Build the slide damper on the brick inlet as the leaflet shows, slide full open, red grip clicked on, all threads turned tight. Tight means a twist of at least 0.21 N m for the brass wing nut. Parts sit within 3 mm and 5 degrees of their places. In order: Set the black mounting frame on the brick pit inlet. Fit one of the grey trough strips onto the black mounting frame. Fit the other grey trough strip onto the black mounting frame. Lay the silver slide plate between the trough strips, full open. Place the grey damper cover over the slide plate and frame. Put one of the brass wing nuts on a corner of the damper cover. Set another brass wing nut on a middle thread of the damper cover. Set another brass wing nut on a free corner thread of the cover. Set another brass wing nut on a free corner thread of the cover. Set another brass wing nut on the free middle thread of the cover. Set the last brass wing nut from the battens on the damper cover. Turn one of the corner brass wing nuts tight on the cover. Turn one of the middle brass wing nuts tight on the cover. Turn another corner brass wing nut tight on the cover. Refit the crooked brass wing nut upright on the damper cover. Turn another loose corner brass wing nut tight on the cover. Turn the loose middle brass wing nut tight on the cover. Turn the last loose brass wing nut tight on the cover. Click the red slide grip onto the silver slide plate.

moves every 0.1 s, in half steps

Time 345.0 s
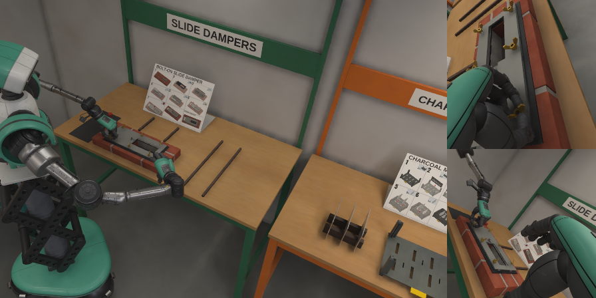C541 R447792542470577557465436568096t515492624i521602625m504603625r487603621l473598605e395762476 L369837644500600500404500528001t518464606i518441608m507456567r490458559l479460554e267765670

L499498502500540500500i501505498r500499498l500499498
L499498502498540499500t500495498i501505497m500499498r500499498
L499500502498542499500i501506497m500500498
L500500500500542500500t499495497r499499498l500499499
L500498500500538500500
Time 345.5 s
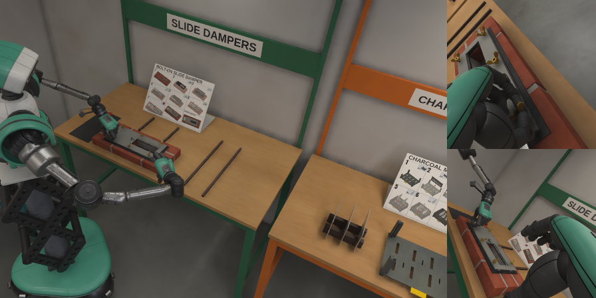C541 R447792542470577557465436568096t515492624i521602625m504603625r487603621l473598605e395762476 L369837644500600500419500558000t520464606i518441608m507455564r490457557l478459552e272765671

L500498500500524500500
L500496500t498497498i501505497
L499494502t498496498
Li501506497
L501494503t498495497i501506496
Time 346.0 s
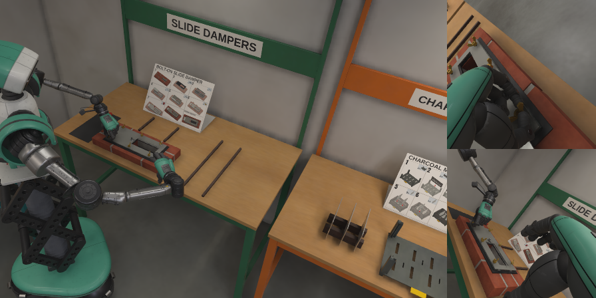C541 R447792542470577557465436568096t515492624i521602625m504603625r487603621l473598605e395762476 L369836644500600500428500569000t519464606i518441608m507455563r489457556l478458551e273766671

hold
Li501507496
hold
L500500500
hold
hold
hold
L500500500
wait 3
Lt498495498
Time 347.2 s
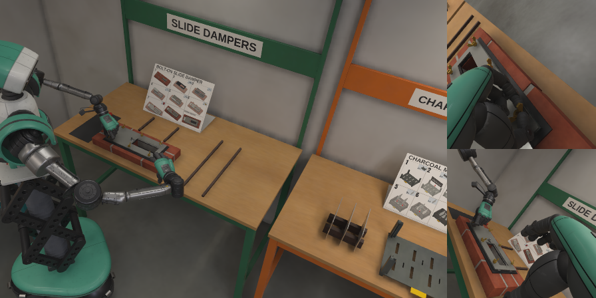C541 R447792542470577557465436568096t515492624i521602625m504603625r487603621l473598605e395762476 L369836643500600500428500569000t519464606i518442608m507455563r489457556l478458551e273766671

L501498503t499498499i500503498
L501494503t500501500i500499500
L503494503
Lt500502500i500498500
Lt500503500i500498500
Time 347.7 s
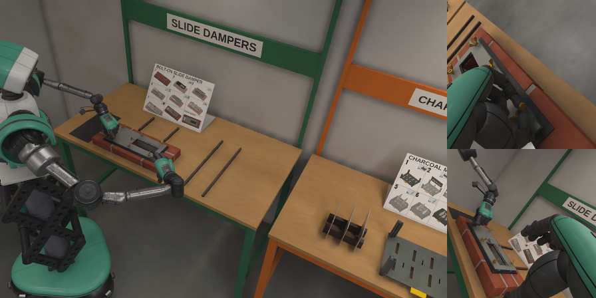C541 R447792542470577557465436568096t515492624i521602625m504603625r487603621l473598605e395762476 L369836644500600500428500569002t519465606i518441608m507455563r489457556l478458551e273766671

Lt500504501i500496500m500500501r500500501
Lt499507501i499493500m500501505r500500503l500500503
Lm500502507r500502506l501502505
Lm500501507r501504505l501503506
Lt499502499m499500506r500502505l500501503
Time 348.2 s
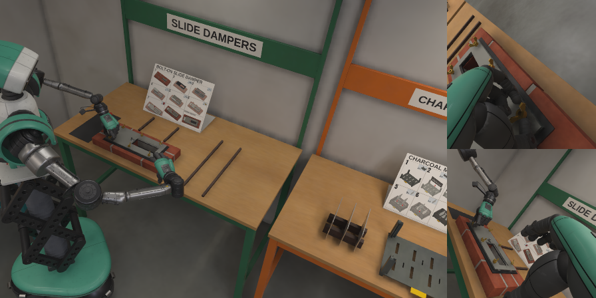C541 R447792542470577557465436568096t515492624i521602625m504603625r487603621l473598605e395762476 L369836644500600500428500569012t518472607i517434608m507457570r490459561l478460556e273766671

Lr500502503l500500502
Lr500500502l500500502
L500498500r500500502l501501502
Ll501501502
hold
Lr500500501
hold
L498492499m500500501
